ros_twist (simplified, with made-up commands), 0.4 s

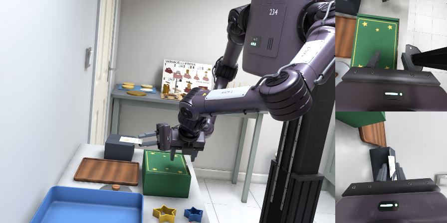R 381 -359 78, 99 -1 -17, 16 -7 98, 24. L 319 -80 117, -18 -54 -82, -96 27 4, 60. Base. Camera 816 956 547, -37 -90 -23, -93 35 12

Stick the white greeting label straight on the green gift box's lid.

right_twist: {linear: {x: 0.000, y: -0.001, z: 0.000}, angular: {x: 0.00, y: 0.00, z: 0.00}}
right_gripper: {position: 0.000}
left_twist: {linear: {x: 0.000, y: -0.001, z: 0.000}, angular: {x: -0.01, y: 0.00, z: 0.00}}
left_gripper: {position: 0.020}
cmd_vel: {linear: {x: 0.000, y: 0.000}, angular: {z: 0.000}}
